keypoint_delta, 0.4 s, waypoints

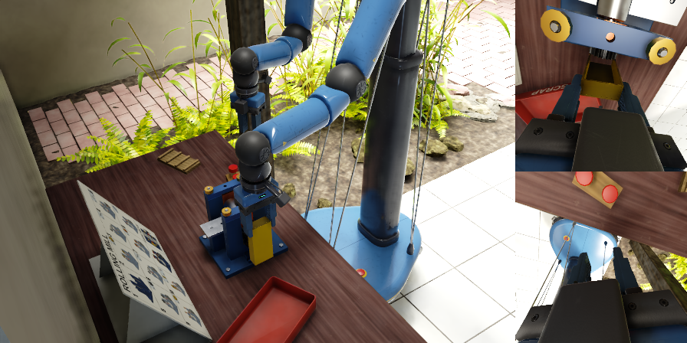R -78 814 1316, 0 100 0, -86 0 52, 35. L -52 826 897, 0 100 0, 85 0 52, 53. Base. Camera 1778, -4 60 80, 100 7 0

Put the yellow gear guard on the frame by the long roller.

R500500500 L494502499494500494509501507
